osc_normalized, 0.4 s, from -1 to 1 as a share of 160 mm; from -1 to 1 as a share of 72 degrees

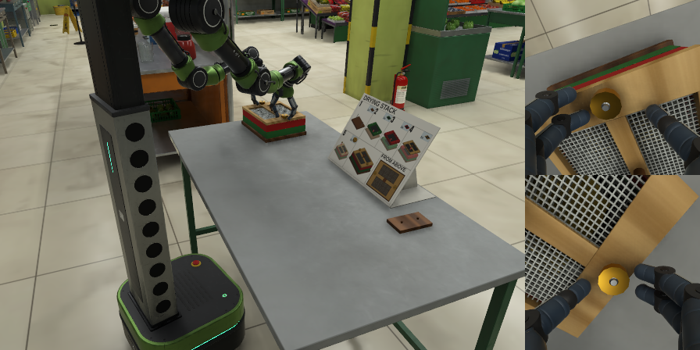R 623 59 113, 2 1 -100, 53 -85 0, 44, tips 0 -31 145, 12 30 147, -12 30 146. L 671 282 111, -2 1 -100, 81 -59 -2, 63, tips 0 43 146, 12 -44 148, -12 -30 146. Base. Camera -496 -1351 746, 51 72 -46, 81 -58 -1

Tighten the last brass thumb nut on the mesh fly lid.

[-0.001, 0.006, 0.000, -0.001, -0.003, 0.232, 0.44, 0.000, -0.007, 0.003, 0.000, -0.010, -0.004, 0.000, 0.000, 0.000, 0.001, 0.008, 0.001, 0.003, 0.000, 0.182, 0.36, 0.000, -0.144, -0.056, 0.000, 0.115, -0.038, 0.000, 0.104, -0.032, -0.001, 0.000, 0.001]
